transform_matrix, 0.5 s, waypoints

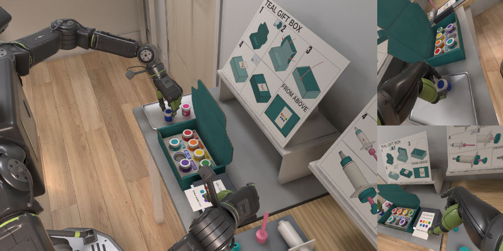R 509 -318 226, 5 74 -67, 100 -8 -1, 64, tips 15 -6 124, 16 101 125, 6 44 74, -10 40 66, -21 39 59. L 531 211 43, 0 0 -100, -42 91 0, 17, tips 15 -25 124, 15 -70 125, 6 -44 72, -10 -40 64, -21 -39 58. Base. Camera 227 -794 951, 26 68 -68, 93 -36 -1
right matrix: 0.056 0.997 0.054 0.509 0.665 -0.078 0.743 -0.318 0.745 -0.006 -0.667 0.226; gripper: 0.064; thumb: 0.015 -0.006 0.124; index: 0.016 0.101 0.125; middle: 0.006 0.044 0.074; ring: -0.010 0.040 0.066; little: -0.021 0.039 0.059
left matrix: -0.906 -0.423 0.003 0.531 -0.423 0.906 -0.001 0.211 -0.002 -0.002 -1.000 0.043; gripper: 0.017; thumb: 0.015 -0.025 0.124; index: 0.015 -0.070 0.125; middle: 0.006 -0.044 0.072; ring: -0.010 -0.040 0.064; little: -0.021 -0.039 0.058
base: 0.000 0.000 0.000

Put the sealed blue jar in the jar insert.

right matrix: 0.056 0.997 0.054 0.509 0.665 -0.078 0.743 -0.319 0.745 -0.005 -0.667 0.226; thumb: 0.015 -0.007 0.124; index: 0.016 0.100 0.125
left matrix: -0.906 -0.423 0.002 0.526 -0.423 0.906 -0.001 0.179 -0.002 -0.002 -1.000 0.102; gripper: 0.002; thumb: 0.016 -0.035 0.122; index: 0.016 -0.059 0.123; middle: 0.006 -0.044 0.067; ring: -0.010 -0.040 0.059; little: -0.020 -0.040 0.054
base: 0.000 0.000 -0.001
